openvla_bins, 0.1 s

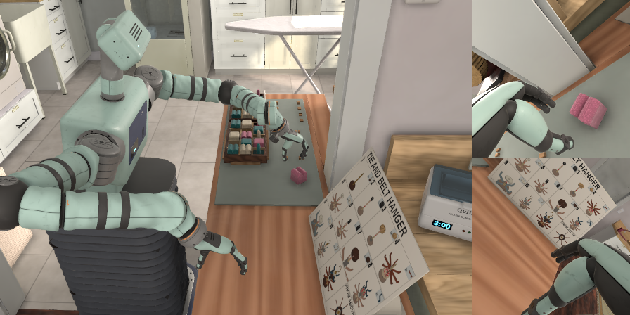R -35 246 885, 2 82 57, 100 3 -8, 81, tips 13 -10 103, 18 89 104, 3 90 105. L 198 -2 1342, 2 83 56, -97 14 -18, 49, tips 13 -9 105, 18 -70 106, 3 -71 105. Base. Camera 849, -3 -82 -57

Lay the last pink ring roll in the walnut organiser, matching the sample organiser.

128 128 128 128 128 128 255 128 128 128 128 128 128 128 128 128 133 134 122 128 116 120 157 128 128 128 128 128 128 128 128 128 128 128 128
